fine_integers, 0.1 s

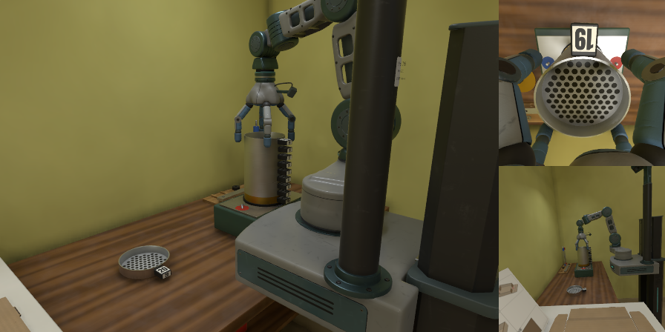R 425 -223 289, 0 0 -100, 71 71 0, 139, tips 0 -79 157, 79 0 158, 0 79 158, -79 0 158. Base. Camera -235 576 478, 65 -72 -26, -74 -67 0
42524,-22333,28916,-11983,-29018,51,13858,0,-7897,15727,7879,0,15770,0,7861,15756,-7870,0,15783,0,0,0

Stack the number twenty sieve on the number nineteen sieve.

42534,-22288,29510,-11983,-29017,51,13822,0,-7870,15729,7887,0,15766,0,7848,15752,-7961,0,15764,13,0,1
